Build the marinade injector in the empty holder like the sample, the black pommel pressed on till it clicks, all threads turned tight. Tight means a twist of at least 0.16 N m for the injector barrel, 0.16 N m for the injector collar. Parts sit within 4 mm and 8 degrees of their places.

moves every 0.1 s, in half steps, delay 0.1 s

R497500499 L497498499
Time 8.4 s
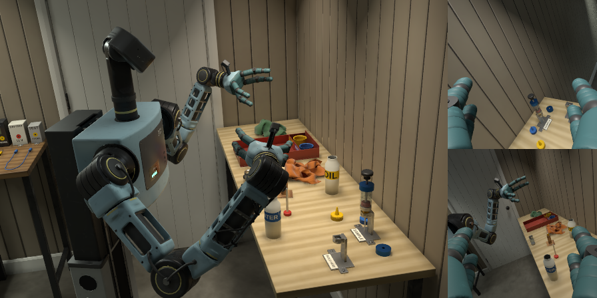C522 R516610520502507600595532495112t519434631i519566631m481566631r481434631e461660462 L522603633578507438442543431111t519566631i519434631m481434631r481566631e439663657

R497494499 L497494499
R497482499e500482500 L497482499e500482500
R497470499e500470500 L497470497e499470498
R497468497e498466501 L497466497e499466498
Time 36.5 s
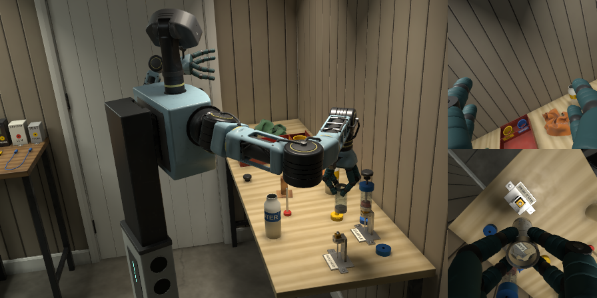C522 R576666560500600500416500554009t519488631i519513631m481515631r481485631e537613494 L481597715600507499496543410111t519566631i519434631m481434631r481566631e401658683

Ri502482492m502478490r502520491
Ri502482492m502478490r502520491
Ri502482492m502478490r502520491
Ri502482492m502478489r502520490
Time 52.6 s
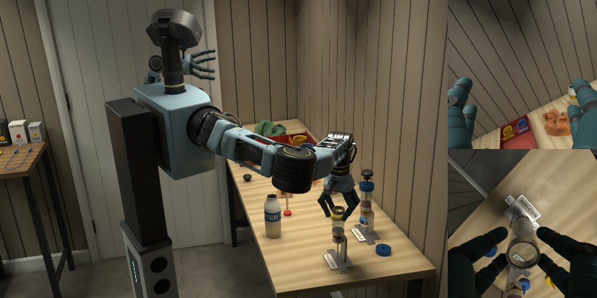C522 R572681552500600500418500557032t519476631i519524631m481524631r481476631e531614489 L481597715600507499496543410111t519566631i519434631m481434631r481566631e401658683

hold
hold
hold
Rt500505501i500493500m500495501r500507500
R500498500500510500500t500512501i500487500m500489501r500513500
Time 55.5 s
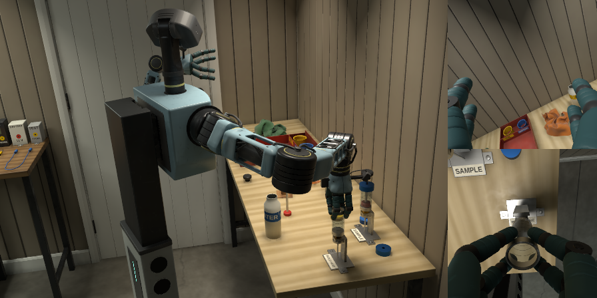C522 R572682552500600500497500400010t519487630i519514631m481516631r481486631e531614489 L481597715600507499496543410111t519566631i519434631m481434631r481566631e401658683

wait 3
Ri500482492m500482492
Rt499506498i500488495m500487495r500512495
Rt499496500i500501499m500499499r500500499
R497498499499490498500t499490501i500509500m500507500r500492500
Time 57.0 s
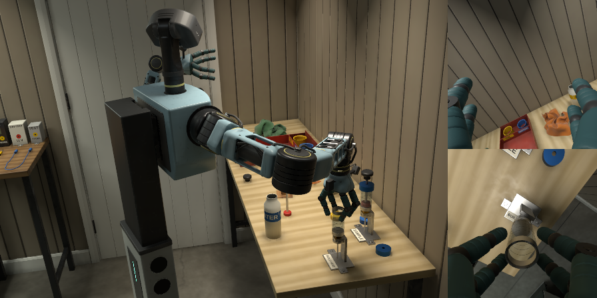C522 R572681552500600500571500430033t518475631i519524631m481525631r481475631e531614489 L481597715600507499496543410111t519566631i519434631m481434631r481566631e401658683

R499498498500366500500
R499498498500366500500
R497500499500366500500
R497500499500366500500
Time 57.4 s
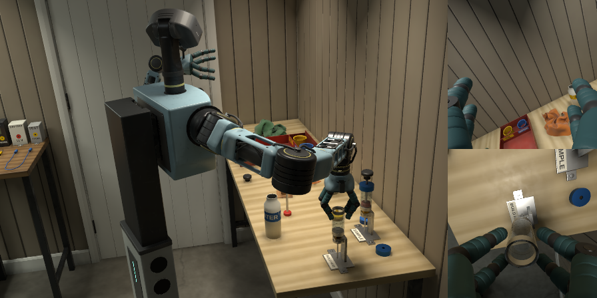C522 R572681552500600500600500504033t518475631i519524631m481524631r481476631e531614489 L481597715600507499496543410111t519566631i519434631m481434631r481566631e401658683

R497500499500368500500
R499498498500368500500e504492498
R499498498500368500500
R500498500500366500500
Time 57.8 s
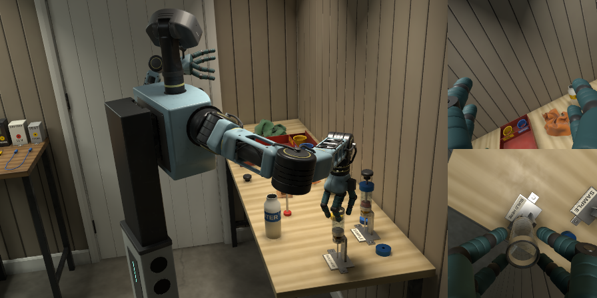C522 R572681552500600500566500575033t518475631i519524631m481524631r481476631e531614489 L481597715600507499496543410111t519566631i519434631m481434631r481566631e401658683

R497500499500366500500
R497500499500366500500
R497498499500366500500
R497498499499366498500
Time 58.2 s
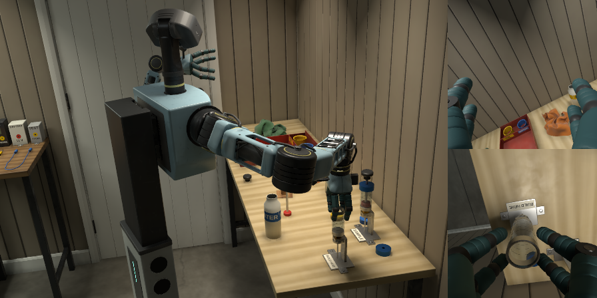C522 R572681552500600500491500600033t518475631i519524631m481524631r481476631e531613489 L481597715600507499496543410111t519566631i519434631m481434631r481566631e401658683

R497500499499366498500
R499500498500366500500
R498500501500366500500
R498498501500368500500
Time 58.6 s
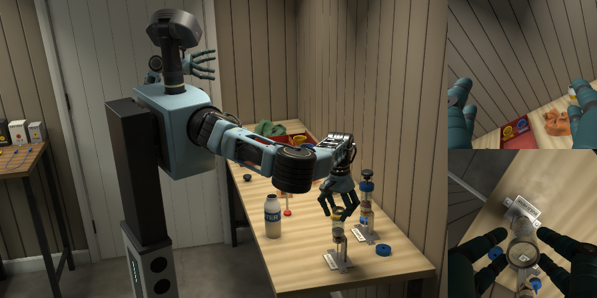C522 R572681552500600500421500562033t518475631i519524631m481524631r481476631e531614489 L481597715600507499496543410111t519566631i519434631m481434631r481566631e401658683

R497498499500368500500
R499498498500368500500
R499500498500366500500
R499500498501374497500
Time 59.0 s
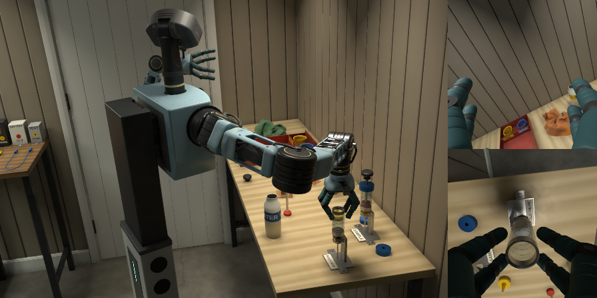C522 R572681552500600500401500486033t518475631i519524631m481524631r481476631e531614489 L481597715600507499496543410111t519566631i519434631m481434631r481566631e401658683

R497500499501412497500
R497498499500454500500
hold
hold
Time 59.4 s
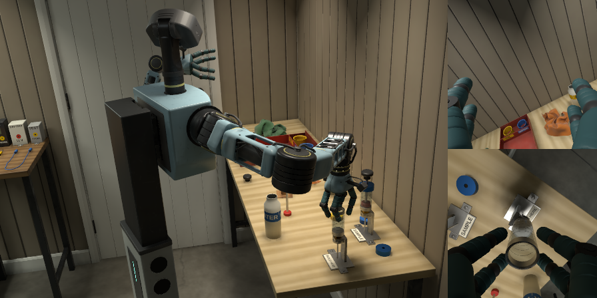C522 R572681552500600500424500435033t518475631i519524631m481524631r481476631e531614489 L481597715600507499496543410111t519566631i519434631m481434631r481566631e401658683

hold
R499500498499502498500t500505500i500495500m500495500r500506500
R497500499501510497500t500511500i500489500m500489500r500512500
R497500497500548500500t500511500m500489500r500512500
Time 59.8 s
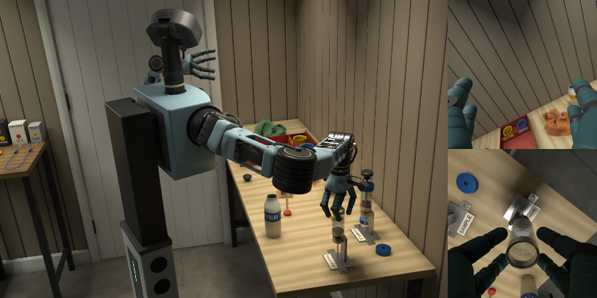C522 R572681552500600500426500432031t518476631i519524631m481524631r481477631e531614489 L481597715600507499496543410111t519566631i519434631m481434631r481566631e401658683

R497498499500590500500t500501500i500499500m500498500r500502500
R499498498500620500500t500502498i500495498m500494497r500506497
R499500498500630500500t500507497i500488495m500486494r500513494
R499500498502634499500t500511496i500483493m500482492r500518492
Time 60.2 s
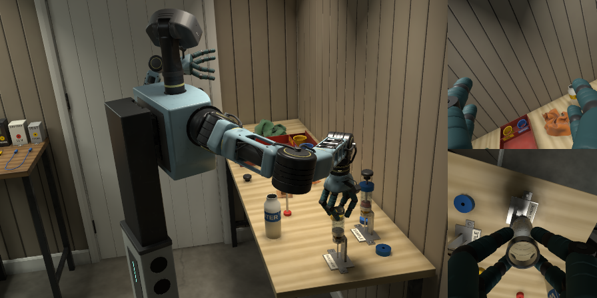C522 R572681552500600500405500470018t518483631i519517631m481518631r481484631e531614489 L481597715600507499496543410111t519566631i519434631m481434631r481566631e401658683

R497498499502636499500
R497498499500636500500
R497498499501636502500
R498498501501636502500m500485494e504494500
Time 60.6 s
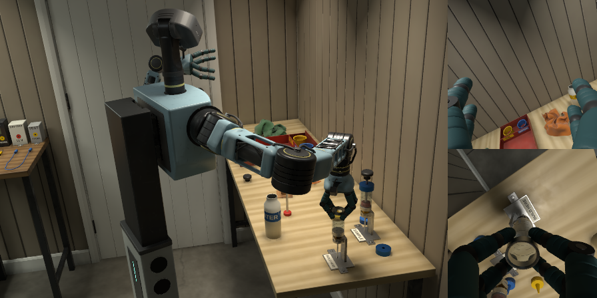C522 R572682552500600500413500549014t519485630i519515630m481515630r481486630e531614489 L481597715600507499496543410111t519566631i519434631m481434631r481566631e401658683

R498498501500636500500
R500498500500636500500
R499498498500636500500
R499498498500636500500
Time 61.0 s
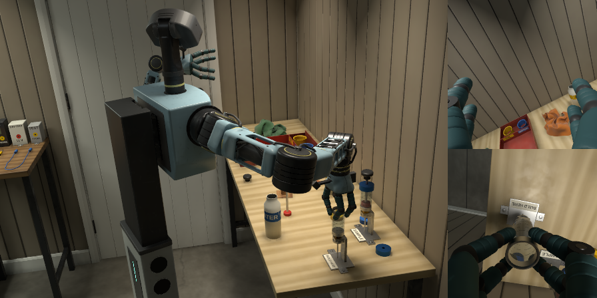C522 R572682552500600500467500594014t519485630i519515630m481515630r481486630e531614489 L481597715600507499496543410111t519566631i519434631m481434631r481566631e401658683

R497498499500636500500
R497498499500636500500
R497498499502636499500
R499498498502636499500
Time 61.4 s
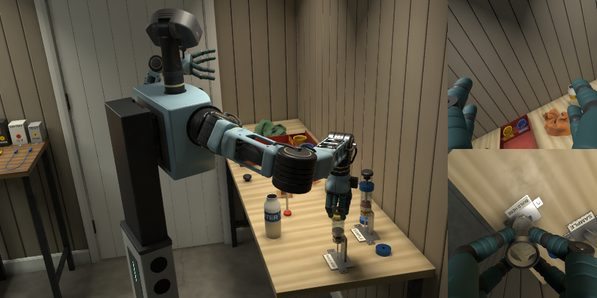C522 R572682552500600500556500583014t519485630i519515630m481515630r481486630e531614489 L481597715600507499496543410111t519566631i519434631m481434631r481566631e401658683

R499498498500636500500
R499498498500636500500
R497498499500636500500
R497498499500636500500
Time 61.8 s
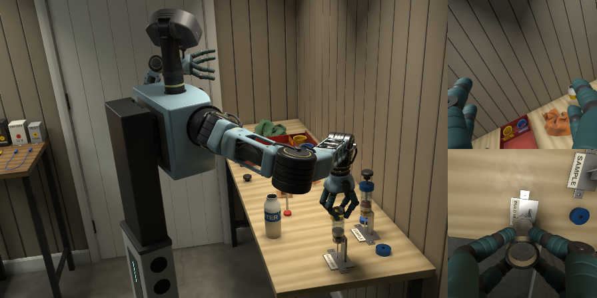C522 R572682552500600500599500515014t519485630i519515630m481515630r481486630e531614489 L481597715600507499496543410111t519566631i519434631m481434631r481566631e401658683

R497498499500634500500
R497498499500628500500
R497498499500618500500
R499498498500602500500
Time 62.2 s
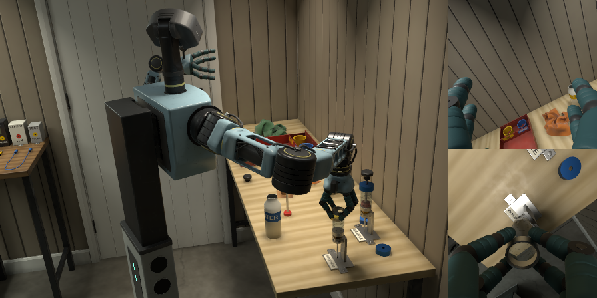C522 R572682552500600501579501439014t519485630i519515630m481515630r481486630e531614489 L481597715600507499496543410111t519566631i519434631m481434631r481566631e401658683

R499498498500590500500
R497498499500578500500
R497498499500570500500
R497498499498562501500t500506497i500488495m500488495r500513494
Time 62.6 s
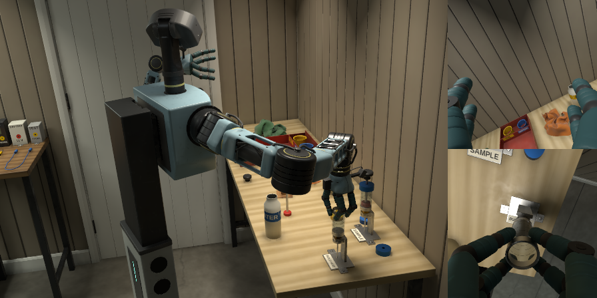C522 R572682552500600501533501406014t519485630i519515630m481515630r481486630e531614489 L481597715600507499496543410111t519566631i519434631m481434631r481566631e401658683

R497498499498558501500t500504499i500491497m500491497r500510496
R497498499500558500500t500506498i500490496m500489496r500512495
R497498499500554500500t499507497i500488495m500487495r500513494
R497498499500538500500t499509496i500487494m500485494r500515493
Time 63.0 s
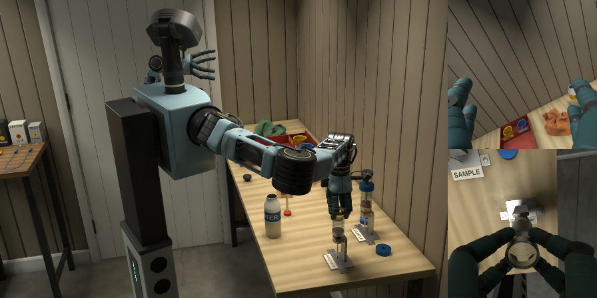C522 R572682552500600500497500400014t519484630i519514630m481516630r481486630e531614489 L481597715600507499496543410111t519566631i519434631m481434631r481566631e401658683

R497498499500520500500
R497498499500498500500
Rt500508497
hold
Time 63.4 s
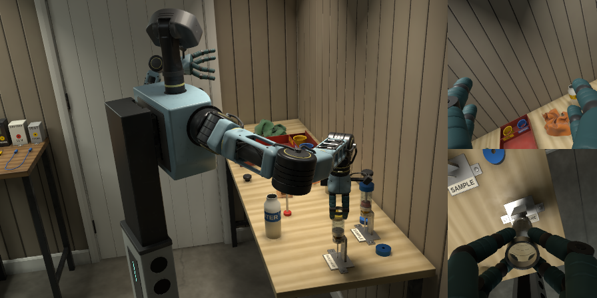C522 R572682552500600500482500402012t519485629i519514629m481515630r481486630e531615489 L481597715600507499496543410111t519566631i519434631m481434631r481566631e401658683

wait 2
Rt499506498i500489496m500488496r500512495
Rt500502499i500496498m500496498r500505498
R499496498t500499500i500501500m500501500r500499500
R499490498t500497500i500503500m500503500r500497500
R497468499502496499500t500495500i500505500m500504500r500495500
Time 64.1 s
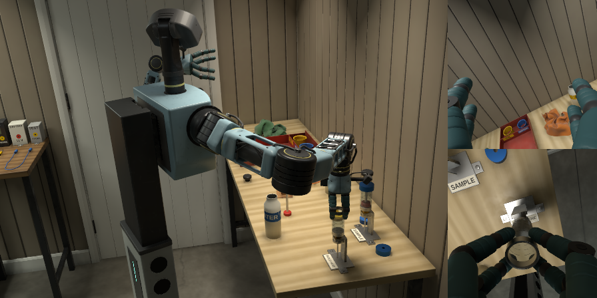C522 R572682552500600500484500401015t519484629i519515630m481516630r481485630e531615489 L481597715600507499496543410111t519566631i519434631m481434631r481566631e401658683

R495444504504492498500t500489501i500512501m500511500r500488500
R487438521507480497500t500488501i500514501m500512500r500486500
R479448542511468495500t499493501i500510501m500508500r500490500
R473468558513460494500i500504501m500504501r500496501
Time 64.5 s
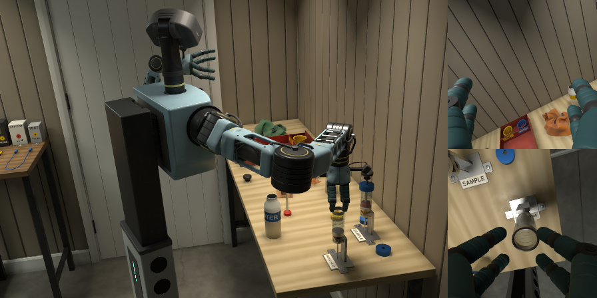C522 R571673554501600503491503400037t519473630i519526631m481526630r481473630e530613488 L481597715600507499496543410111t519566631i519434631m481434631r481566631e401658682

R471482568513456494500
R468494571514456496500
R466498572515456493500r500501500
R465502573515458493500
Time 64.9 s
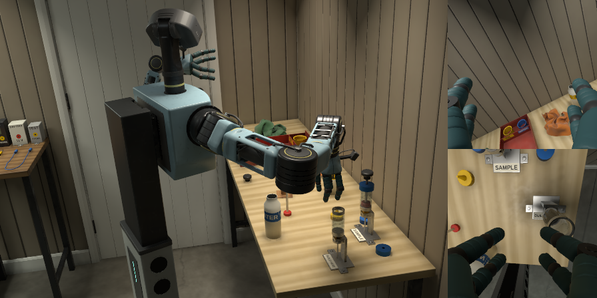C522 R566670566502599511518511402040t518472631i519528631m481529631r481471631e533614490 L481597715600507499496543410111t519566631i519434631m481434631r481566631e401658683

R465504573516458491500
R466508572515458489500
R466510572515458489500
R466510572514458487500
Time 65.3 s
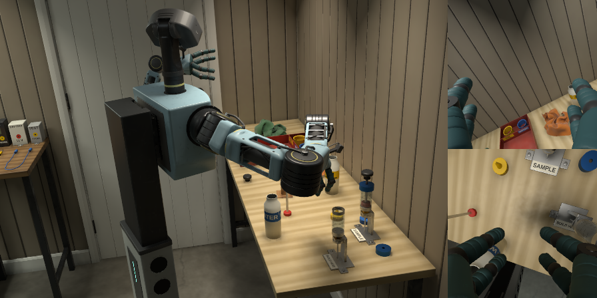C522 R561671580504598520543517411040t518472631i519528631m481529631r481472631e537618494 L481597715600507499496543410111t519566631i519434631m481434631r481566631e401658683

R466510572514458487500
R466512572513458485500e523526536
R467512569513458485500e522524539
R467514569512458484500e522524539
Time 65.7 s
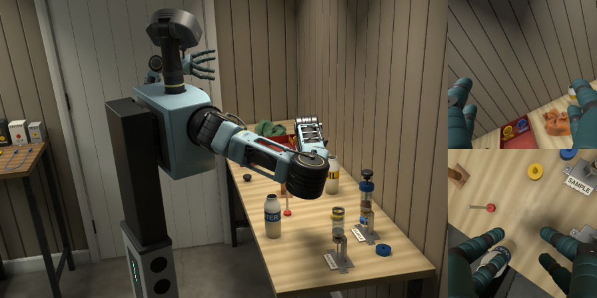C522 R555673593505596529566519427040t518472631i519528631m481529631r481472631e541624500 L481597715600507499496543410111t519566631i519434631m481434631r481566631e401658683

R467514569512460484500
R468516571514460483500
R467518569513460481500
R467522569513460481500
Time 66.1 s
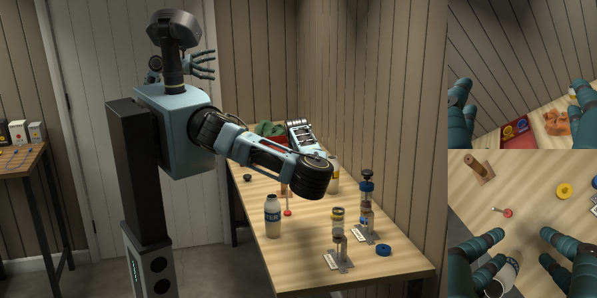C522 R550676606506593537583516447040t518472631i519528631m481529631r481472631e544628508 L481597715600507499496543410111t519566631i519434631m481434631r481566631e401658683

R468526567513460479500
R469530564513462479500
R472538559513462479500
R478550545511468480500
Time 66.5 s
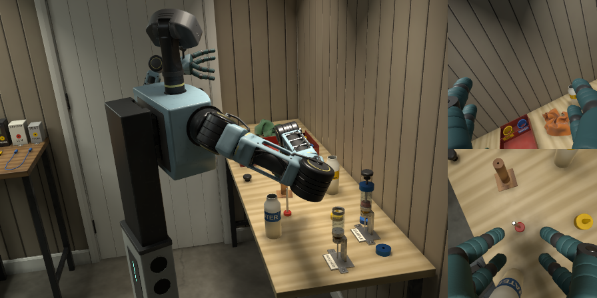C522 R544681618508589545595507470040t518472631i519528631m481529631r481472631e546634516 L481597715600507499496543410111t519566631i519434631m481434631r481566631e401658683

R484556529509474485500
R492542512507484490500
hold
R499506498
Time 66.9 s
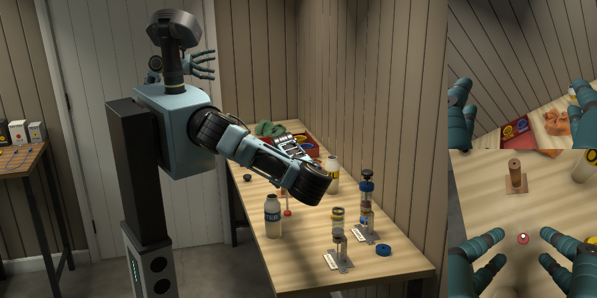C522 R542689624508586551599500484040t518472631i519528631m481529631r481472631e545639520 L481597715600507499496543410111t519566631i519434631m481434631r481566631e401658683

hold
hold
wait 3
R500498496
hold
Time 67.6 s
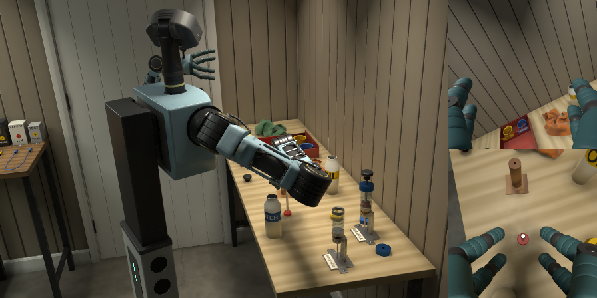C522 R542690624508586551599500485040t518472631i519528631m481529631r481472631e545640519 L481597715600507499496543410111t519566631i519434631m481434631r481566631e401658683

hold
hold
R499520498t500504501i500494500m500494500r500505500
R497542499e495510504
R497558497t500504500r500505500
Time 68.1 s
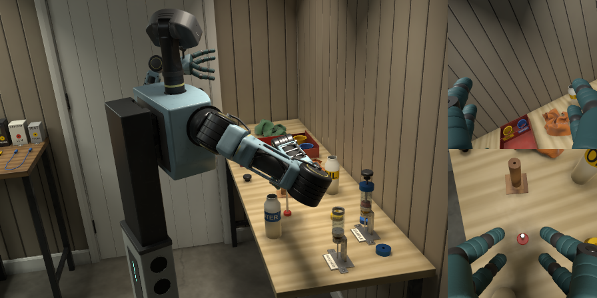C522 R542690623508586551599500485040t518472631i519528631m481528631r481472631e545640519 L481597715600507499496543410111t519566631i519434631m481434631r481566631e401658683

R497558497t500506500i500494500m500494500r500505500
R498546496t500506500i500494500m500494500r500505500
R499528498i500494500m500494500r500505500
R499514498t500506500i500494500m500494500r500505500
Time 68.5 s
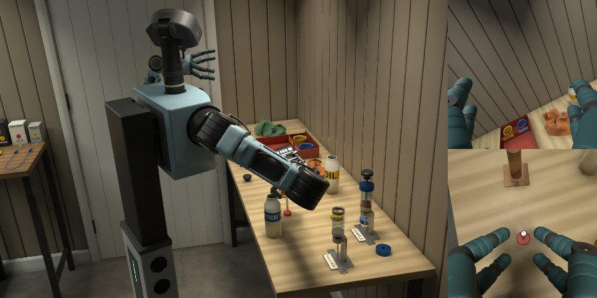C522 R542700624508586551599500485025t518479631i519520631m481521631r481479631e543643520 L481597715600507499496543410111t519566631i519434631m481434631r481566631e401658683

Rt500506500i500494500m500494500r500505500
Rt500506500i500494500m500494500r500505500
Rt500506500i500494500m500494500r500505500
Rt500506500i500494500m500494500r500505500
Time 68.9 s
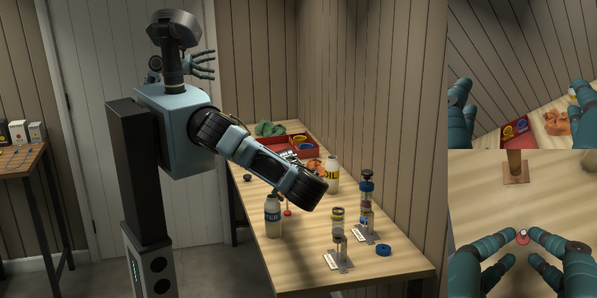C522 R542702624508586551599500485011t518486631i519514631m481514631r481484631e543644520 L481597715600507499496543410111t519566631i519434631m481434631r481566631e401658683

Rt500506500i500494500m500494500r500505500
Rt500501500i500499500m500494500r500505500
Ri500499499r500505500
Rr500505500
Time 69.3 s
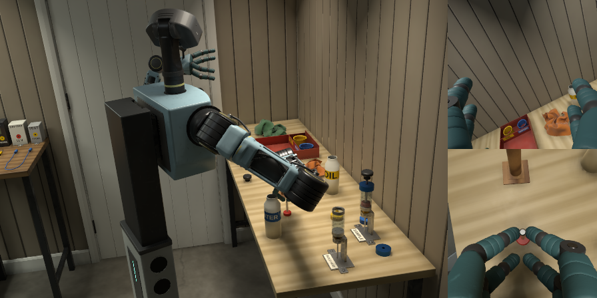C522 R542702624508586551599500485005t518490632i519511632m481507631r481490631e543644520 L481597715600507499496543410111t519566631i519434631m481434631r481566631e401658683

Rt500503499i500496499r500503500
Rt500507497i500490496m500493496r500506497
Rt500511496i500485494m500486493r500511494
Rt500513494i500481491m500483491r500515492
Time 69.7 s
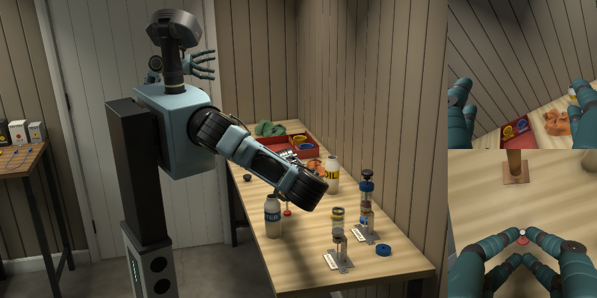C522 R542702624508586551599500485004t518490632i519511632m481506632r481492631e543644520 L481597715600507499496543410111t519566631i519434631m481434631r481566631e401658683

hold
Ri500481491
R498494496t501511495
R499468494500502500500
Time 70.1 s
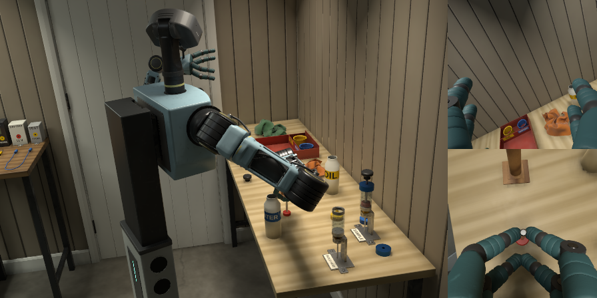C522 R542702624508586551599500485002t518492631i519510632m481504631r481493631e543644520 L481597715600507499496543410111t519566631i519434631m481434631r481566631e401658683

R502436490500506500500
R506410475498510501500
R514396457498514501500e510450465
R528394439498518501500e506438449
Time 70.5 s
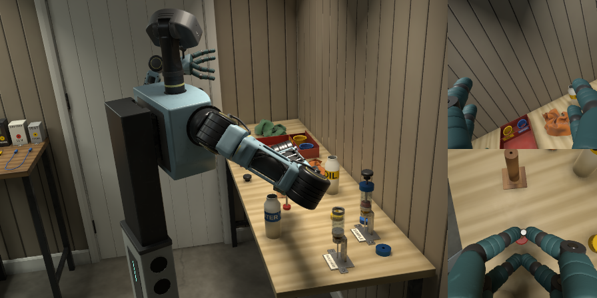C522 R542693622509586551598500482002t519492631i519510632m481504631r481493631e544641518 L481597715600507499496543410111t519566631i519434631m481434631r481566631e401658683

R541398431498520501500
R557408426498520501500
R569418425498518501500
R577426422498516501500
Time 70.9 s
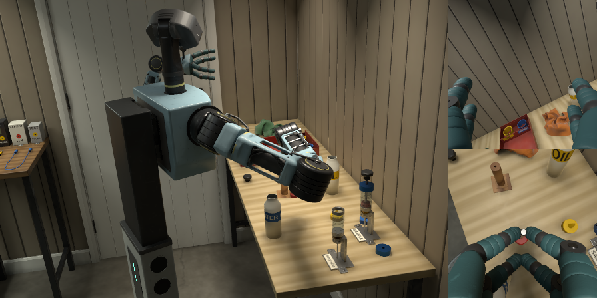C522 R549675611515586549596500471002t519492631i519510632m481504631r481493631e544630508 L481597715600507499496543410111t519566631i519434631m481434631r481566631e401658683

R578432415500516500500
R572438406499516498500
R564442399499516498500
R553444393500516500500
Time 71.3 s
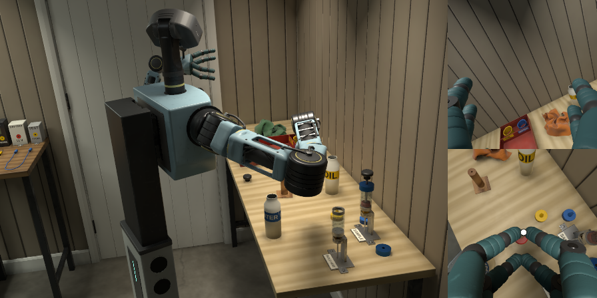C522 R563663597519586547592500461002t519492631i519510632m481504631r481493631e538619496 L481597715600507499496543410111t519566631i519434631m481434631r481566631e401658683

R543446386500516500500
R531448383500516500500
R520450379500514500500
R504452378500514500500
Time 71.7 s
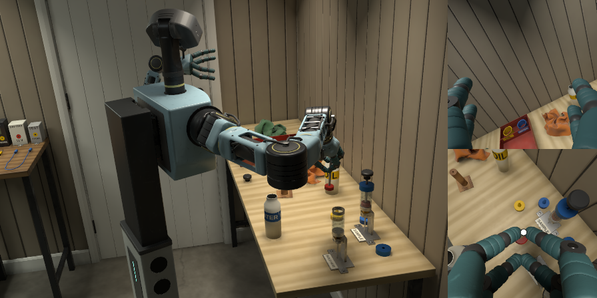C522 R571653577524586545588500453002t519492631i519510632m481504631r481493631e525607484 L481597715600507499496543410111t519566631i519434631m481434631r481566631e401658683

R491454377499514498500e380444462
R472460379499516498500i501481491
R461470384500516500500i501481491
R457494394500516500500i501481491
